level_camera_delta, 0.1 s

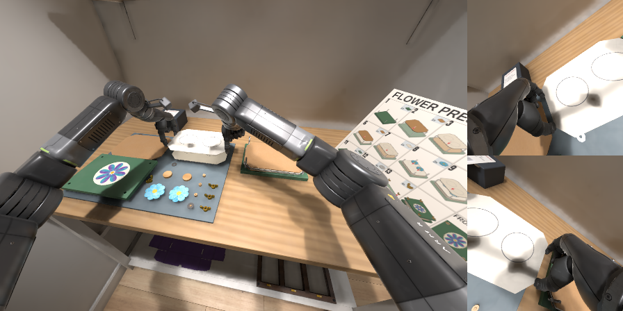R -17 349 474, -7 100 -1, 17 3 98, 39, tips 13 9 125, 14 83 126, 6 44 73, -10 40 65, -21 39 59. L -247 349 513, 6 100 -4, -17 -3 -99, 39, tips 13 -9 124, 14 -83 125, 6 -44 73, -10 -40 65, -21 -39 59. Base. Head 0 30. Camera 433, 0 65 76, 100 0 0

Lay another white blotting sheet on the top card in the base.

R541483498504500500496t502503500i501497500m500500497r500500497l500500498 L549483498504500499496t502497500i501503500m500500498r500500498l501500497 B500500500
